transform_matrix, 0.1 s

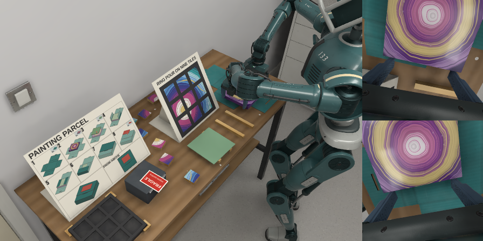R 346 -217 47, 4 10 -99, 90 -43 -1, 110. L 418 -59 47, -4 -13 -99, -91 42 -1, 110. Base. Camera 367 1168 1129, 17 -68 -71, -97 -25 0
right matrix: 0.424 0.905 0.036 0.346 0.899 -0.426 0.105 -0.217 0.110 -0.012 -0.994 0.047; gripper: 0.110
left matrix: -0.422 -0.906 -0.044 0.418 -0.897 0.424 -0.127 -0.059 0.134 -0.014 -0.991 0.047; gripper: 0.110
base: 0.000 0.000 0.000

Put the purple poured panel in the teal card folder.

right matrix: 0.436 0.898 0.051 0.361 0.889 -0.439 0.127 -0.257 0.136 -0.009 -0.991 0.046
left matrix: -0.424 -0.904 -0.056 0.425 -0.891 0.428 -0.153 -0.114 0.163 -0.015 -0.987 0.045
